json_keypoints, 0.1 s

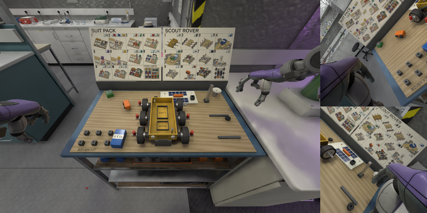R 535 -360 1020, 0 0 -100, 97 26 0, 76, tips 15 1 124, 24 92 125, 6 92 126, -10 41 66. L 371 378 1020, -1 26 -97, -100 -1 1, 33, tips 15 -14 125, 15 -79 125, 6 -43 74, -10 -40 66. Base. Head 0 45. Camera 166 0 1321, 71 0 -70, 0 -100 0
{"right": {"points": [535.3, -360.0, 1139.8, 488.7, -372.4, 1019.9, 581.4, -347.7, 1019.7], "thumb": [14.9, 1.3, 124.1], "index": [23.9, 92.1, 125.4], "middle": [6.0, 92.3, 125.6], "ring": [-9.8, 40.6, 65.8]}, "left": {"points": [371.7, 347.1, 1135.7, 344.2, 378.2, 1020.1, 396.8, 378.5, 1019.7], "thumb": [14.6, -13.8, 124.7], "index": [15.0, -79.3, 125.1], "middle": [6.5, -43.5, 74.4], "ring": [-9.7, -40.4, 65.9]}, "base": [0.0, 0.0, 0.000], "head": [0.001, 0.780]}

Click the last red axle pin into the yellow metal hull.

{"right": {"points": [535.3, -359.7, 1139.9, 488.6, -372.2, 1020.0, 581.4, -347.4, 1019.7], "thumb": [15.0, 1.2, 124.1], "index": [23.7, 91.9, 125.3], "middle": [6.0, 92.1, 125.6], "ring": [-9.8, 40.5, 65.3]}, "left": {"points": [371.8, 347.4, 1135.6, 344.0, 378.4, 1020.0, 397.1, 378.7, 1019.6], "thumb": [14.8, -14.5, 124.7], "index": [15.0, -79.4, 125.0], "middle": [6.5, -43.5, 74.0], "ring": [-9.7, -40.4, 65.6]}, "base": [0.0, 10.3, 0.000]}
